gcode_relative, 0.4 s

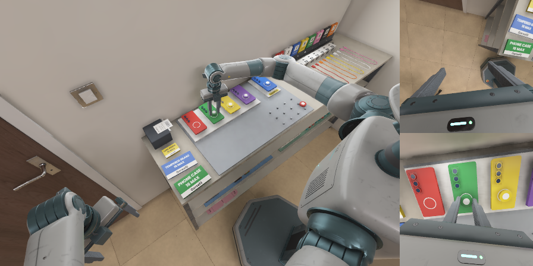R 655 -208 70, 0 0 -100, -57 -82 0, 35. L 541 482 252, 0 0 -100, 0 -100 0, 128. Base. Camera 270 375 866, 38 -43 -82, -81 -59 -6

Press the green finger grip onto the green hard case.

T1 G91 G1 X-0.1 Y1.0 Z-14.1 A0.0 B0.0 C0.0 S24.7
